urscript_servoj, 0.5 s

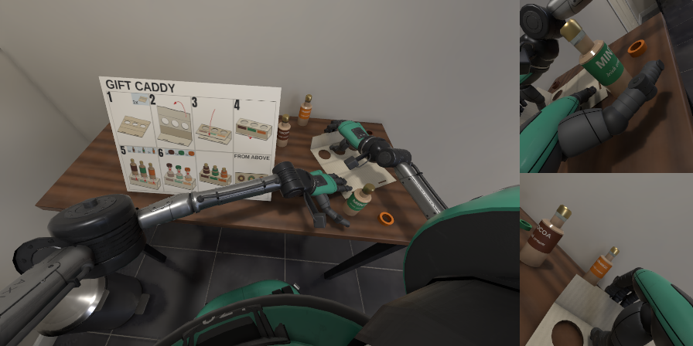R joints -14 37 19 107 57 -26 -18, 507 -416 40, 55 3 -83, 83 7 55, 37, tips 15 21 124, 21 73 126, 4 73 125, -13 73 121, -27 74 109. L joints 62 -5 -93 79 51 -38 7, 325 -296 -19, 4 -17 -98, -11 98 -18, 84, tips 116 -44 45, 27 -141 101, 0 -145 110, -20 -133 109, -17 -39 55. Torso joints 262. Base. Camera 119 -22 487, 57 -20 -80, -29 -96 3
servoj([-0.2445, 0.6490, 0.3260, 1.8748, 1.0019, -0.4505, -0.3199]) # right
rq_move(157) # right
set_thumb([0.015, 0.021, 0.124]) # right
set_index([0.021, 0.073, 0.126]) # right
set_middle([0.004, 0.073, 0.125]) # right
set_ring([-0.013, 0.073, 0.121]) # right
set_little([-0.027, 0.074, 0.109]) # right
servoj([1.0880, -0.0935, -1.6164, 1.3864, 0.8851, -0.6668, 0.1141]) # left
rq_move(33) # left
set_thumb([0.116, -0.044, 0.045]) # left
set_index([0.027, -0.141, 0.101]) # left
set_middle([0.000, -0.145, 0.110]) # left
set_ring([-0.020, -0.133, 0.109]) # left
set_little([-0.017, -0.039, 0.055]) # left
set_torso([0.262])
set_base([0.000, 0.000, 0.0000])

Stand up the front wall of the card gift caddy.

servoj([-0.2839, 0.7092, 0.3901, 1.9675, 0.8960, -0.7698, -0.1299]) # right
rq_move(167) # right
set_thumb([0.015, 0.022, 0.124]) # right
set_index([0.020, 0.067, 0.125]) # right
set_middle([0.004, 0.072, 0.125]) # right
set_ring([-0.012, 0.073, 0.122]) # right
set_little([-0.027, 0.072, 0.109]) # right
servoj([1.0952, -0.1178, -1.6224, 1.3426, 0.9102, -0.7094, 0.1175]) # left
rq_move(72) # left
set_index([0.027, -0.140, 0.101]) # left
set_middle([0.010, -0.138, 0.116]) # left
set_ring([-0.010, -0.127, 0.112]) # left
set_base([0.000, 0.000, 0.0004])
